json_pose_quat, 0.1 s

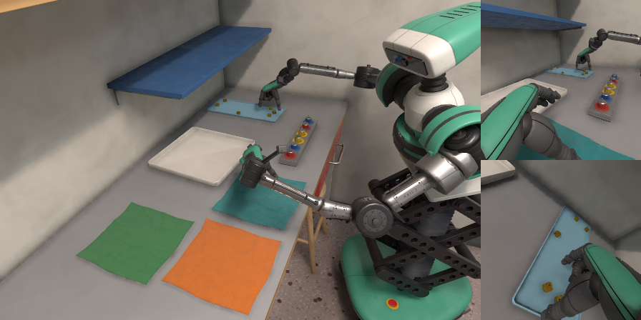R 551 -520 60, 0 0 -100, 90 -43 0, 58, tips 15 -3 125, 15 96 126, 6 44 73, -10 40 65, -21 39 59. L 581 34 115, -40 -54 -74, -45 82 -35, 96, tips 15 12 123, 21 -106 124, 4 -106 125, -12 -107 122, -28 -104 102. Base. Camera 606 964 760, 5 -83 -56, -100 -3 -5
{"right": {"position": [0.551, -0.520, 0.060], "rotation": [0.001, -0.846, -0.533, -0.001], "gripper": 0.058, "thumb": [0.015, -0.003, 0.125], "index": [0.015, 0.096, 0.126], "middle": [0.006, 0.044, 0.073], "ring": [-0.010, 0.040, 0.065], "little": [-0.021, 0.039, 0.059]}, "left": {"position": [0.581, 0.034, 0.115], "rotation": [0.267, 0.176, -0.916, 0.242], "gripper": 0.096, "thumb": [0.015, 0.012, 0.123], "index": [0.021, -0.106, 0.124], "middle": [0.004, -0.106, 0.125], "ring": [-0.012, -0.107, 0.122], "little": [-0.028, -0.104, 0.102]}, "base": [0.000, 0.000, 0.000]}

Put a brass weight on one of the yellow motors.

{"right": {"position": [0.551, -0.520, 0.059], "rotation": [0.001, -0.844, -0.536, 0.000], "gripper": 0.060, "thumb": [0.015, -0.006, 0.124], "index": [0.015, 0.098, 0.125], "middle": [0.006, 0.044, 0.075], "ring": [-0.010, 0.040, 0.066], "little": [-0.021, 0.039, 0.060]}}
